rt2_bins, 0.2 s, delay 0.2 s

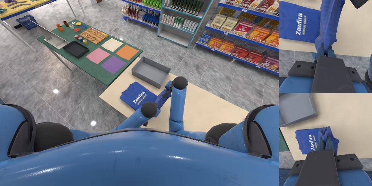R 461 -224 308, 33 -4 -94, -59 -79 -17, 12. L 305 -95 310, 31 -24 -92, -62 -79 0, 13. Base. Head 0 62. Camera 101 8 944, 46 0 -89, 0 -100 0

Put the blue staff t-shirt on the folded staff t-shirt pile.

0 128 128 128 128 128 128 238 128 128 128 128 128 128 234 117 111 128 128 128
